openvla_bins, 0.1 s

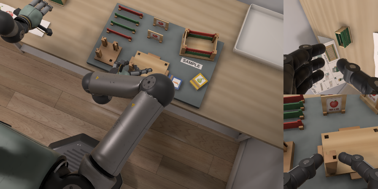R -47 -124 1227, 42 -52 74, 87 45 -18, 22, tips 0 -20 144, 23 87 141, 0 19 146, -23 87 141. L -396 -338 1144, 15 -55 82, -59 61 52, 17, tips 0 18 145, 23 -17 146, 0 -17 146, -23 -17 146. Base. Camera 1235, 0 -29 -96

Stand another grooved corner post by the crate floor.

128 128 128 128 128 128 51 128 127 128 128 129 127 128 128 128 128 129 127 128 128 128 128 128 128 34 128 128 128 128 128 128 128 128 128 128 128 128 128 128 128
